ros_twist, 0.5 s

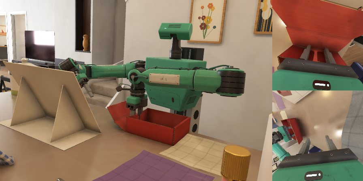R 585 -147 1000, -16 66 -73, 18 -71 -68, 55. L 511 138 943, -1 1 -100, -97 -25 0, 49. Base. Camera 1220 814 1286, -70 -68 -20, -70 71 6

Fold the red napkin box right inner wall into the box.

right_twist: {linear: {x: -0.001, y: 0.000, z: 0.000}, angular: {x: 0.00, y: 0.00, z: 0.00}}
right_gripper: {position: 0.055}
left_twist: {linear: {x: 0.001, y: 0.000, z: -0.031}, angular: {x: -0.02, y: -0.02, z: 0.00}}
left_gripper: {position: 0.049}
cmd_vel: {linear: {x: 0.000, y: 0.000}, angular: {z: 0.000}}
